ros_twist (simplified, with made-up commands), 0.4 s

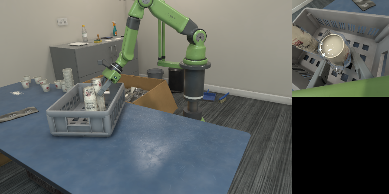R 429 -330 108, 64 -34 -69, -46 -89 0, 51. Camera 1134 443 491, -76 -52 -38, -55 83 -3

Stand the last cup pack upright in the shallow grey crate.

twist: {linear: {x: 0.000, y: 0.000, z: 0.000}, angular: {x: 0.00, y: 0.00, z: 0.00}}
gripper: {position: 0.068}
